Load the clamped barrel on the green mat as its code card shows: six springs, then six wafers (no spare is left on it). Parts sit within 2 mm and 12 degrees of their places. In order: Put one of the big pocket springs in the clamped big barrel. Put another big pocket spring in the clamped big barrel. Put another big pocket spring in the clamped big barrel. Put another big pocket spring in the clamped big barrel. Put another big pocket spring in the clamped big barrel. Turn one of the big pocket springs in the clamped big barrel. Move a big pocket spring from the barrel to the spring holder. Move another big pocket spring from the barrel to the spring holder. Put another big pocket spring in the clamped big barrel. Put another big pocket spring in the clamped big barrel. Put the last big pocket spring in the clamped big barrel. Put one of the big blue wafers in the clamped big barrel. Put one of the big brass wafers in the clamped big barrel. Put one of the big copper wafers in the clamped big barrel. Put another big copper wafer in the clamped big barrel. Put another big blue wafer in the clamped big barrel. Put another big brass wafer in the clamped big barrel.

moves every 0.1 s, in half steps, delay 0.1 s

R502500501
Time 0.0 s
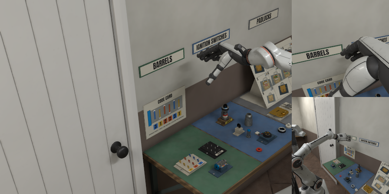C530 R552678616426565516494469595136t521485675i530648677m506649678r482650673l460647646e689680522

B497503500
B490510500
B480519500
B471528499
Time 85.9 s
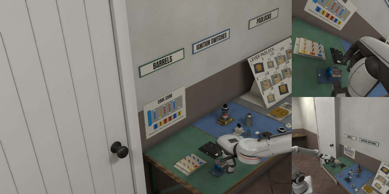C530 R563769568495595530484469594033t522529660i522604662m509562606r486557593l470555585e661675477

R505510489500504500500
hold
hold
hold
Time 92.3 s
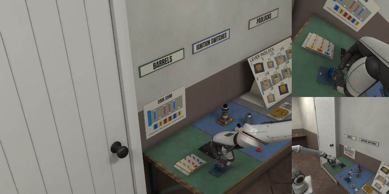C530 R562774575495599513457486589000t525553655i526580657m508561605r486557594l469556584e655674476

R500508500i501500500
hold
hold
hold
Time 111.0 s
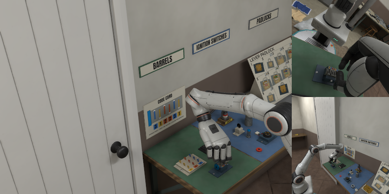C530 R560773574501600494541494409000t525553655i526581657m509562605r486557594l470556584e607693529

R501512498496514499500
R501518498498506499500
R502512499
R502502499
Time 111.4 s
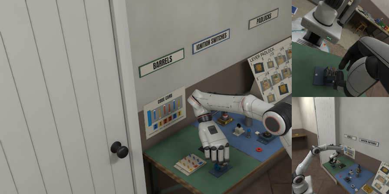C530 R560776574502599490530490405000t524553655i526581657m509562605r486557594l470556584e607695531

hold
hold
R502502499
R501506498
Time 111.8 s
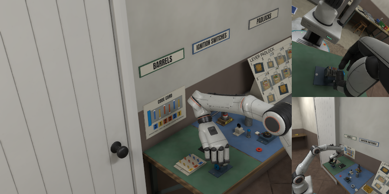C530 R560777574502599490530490405000t524553655i526581657m509562605r486557594l470556584e607695531

R501506498
R502504499
R502502499
hold
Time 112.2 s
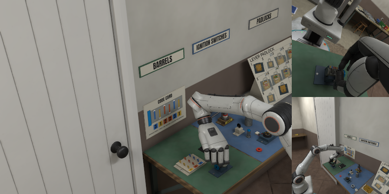C530 R560778574502599490530490405000t524553655i526581657m509562605r486557594l470556584e607695531

hold
Rt500502500i500496499
Rt500504500i501494499
Rt500504500
Rt500504500i501495500
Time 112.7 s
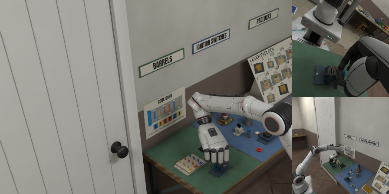C530 R560778574502599490530490405000t525556654i526577657m509562605r486557594l470556584e607695531

Rt500500499i500499500
Rt500502498i500497498m500500497r500500498l500500498
Rt500504498i500496498m500499495r500500496l501500496
Rr500500496
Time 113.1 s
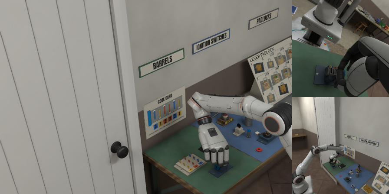C530 R560778573502599490530490405000t524557654i527575656m509562604r486557592l470556583e607695531

Rm500500495r500500496l501501496
Rm500500495r500500496l501501496
R502498501r500501496
R502496501m500500496r500501496l500501497
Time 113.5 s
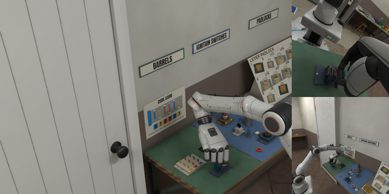C530 R560778574502599490530490405000t524557654i526575657m509561597r486557586l470557578e607695531

R502494499
R502492499m500501497r499501497l500501498
R502490499
R502488499m500502498r499502498l500501498
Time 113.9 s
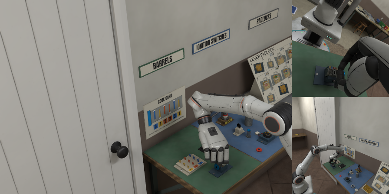C530 R560777574502599490530490405000t524557654i526575657m509562593r486558583l470558575e607695531

R502482499
R502480501
R500486500
Rr500501499
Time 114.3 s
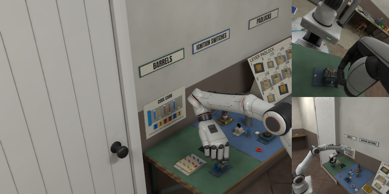C530 R560774574502599490530490405000t524558654i526575657m509564592r485559582l469559574e608694531

R502500499
hold
hold
R502498499
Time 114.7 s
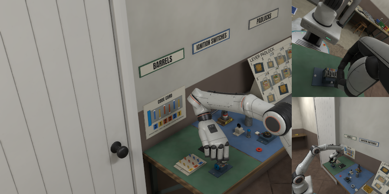C530 R560774574502599490530490405000t524558654i526575657m509564592r486560581l469559574e607694531

hold
Rt500502499i500498499m500499501r500500502l501499502
R502498499500498500500t500501499i500499499m500499502r500499502
R502500499500494500500t500497500i500503500m500498505r500498506l501498505
R503500497500490500500t500494500i499506500m500497507r500499506l500499504
R503500497502490501500t500494500i499507500m499500510r500499504l501497505
